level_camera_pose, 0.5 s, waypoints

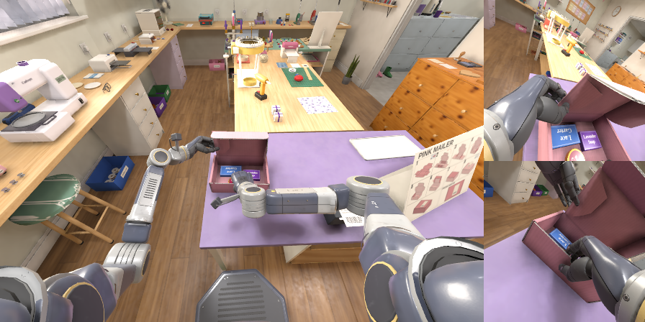R -18 581 348, -5 98 21, -22 -21 95, 0, tips 15 45 122, 22 58 125, 3 54 125, -13 51 120, -28 52 109. L -104 495 495, 90 43 9, 10 0 -100, 0, tips 16 -46 119, 21 -59 123, 4 -61 123, -13 -63 121, -27 -64 109. Base. Head -3 49. Camera 1428, 0 76 65, 100 0 0
R496645337495598521478479595000t500500500i500500500m500500500r500500500l500500500 L474624374590543509510500400000t500500500i500500500m500500500r500500500l500500500 B500500500 E500500

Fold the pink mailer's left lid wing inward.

R495646337495598520477479595000t500529484i497476488m502488494r501497499 L476624374590543508509500400000t503476488i499522492m501514496r500507498l500507500
